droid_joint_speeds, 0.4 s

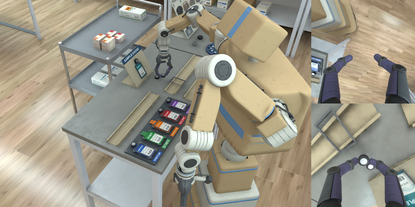R joints 86 82 -118 74 -58 8 71, 247 -636 48, 0 0 -100, 97 24 0, 24, tips 0 -19 146, 0 21 146. L joints 139 -17 146 126 36 19 73, 324 332 226, 0 0 -100, 22 98 0, 53, tips 0 35 146, 0 -35 147. Torso joints 621. Base. Camera 493 925 1204, -9 -74 -66, -99 13 0

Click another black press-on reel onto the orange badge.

[0.09, 0.05, 0.10, 0.37, -0.15, -0.20, 0.10, 0.93, 0.000, 0.000, 0.000, 0.000, 0.000, 0.000, 0.00, 0.00, 0.00, 0.00, 0.00, 0.00, 0.00, 0.58, 0.000, 0.000, 0.000, 0.000, 0.000, 0.000, 0.000, 0.000, 0.000, 0.000]
